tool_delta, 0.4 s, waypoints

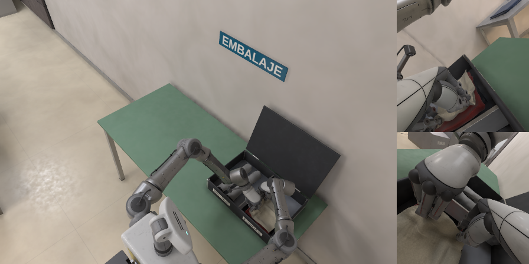R 423 1534 858, 9 100 -4, -68 9 73, 0, tips 16 38 135, 25 54 136, 5 55 136, -11 51 132. L 348 1534 786, 16 99 -6, -68 16 72, 0, tips 17 -44 134, 26 -53 135, 5 -52 136, -11 -51 132. Base. Camera 1603, 2 75 67, 100 -2 0

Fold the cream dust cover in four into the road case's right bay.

R500497503498500500500t504532487i495482492m500489495r500500500 L501498504496500501500t503471486i494515493m501509495r500499500 B500500500
